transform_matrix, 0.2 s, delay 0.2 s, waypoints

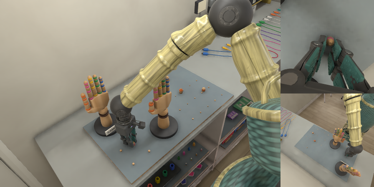R 599 101 36, -1 0 -100, -45 89 0, 15. Camera 26 308 892, 64 -33 -69, -54 -83 -11
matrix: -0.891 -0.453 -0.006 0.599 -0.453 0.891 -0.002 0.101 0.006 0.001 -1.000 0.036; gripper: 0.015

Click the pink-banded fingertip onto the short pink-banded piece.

matrix: -0.890 -0.456 -0.001 0.599 -0.456 0.890 0.000 0.100 0.001 0.001 -1.000 0.046; gripper: 0.000
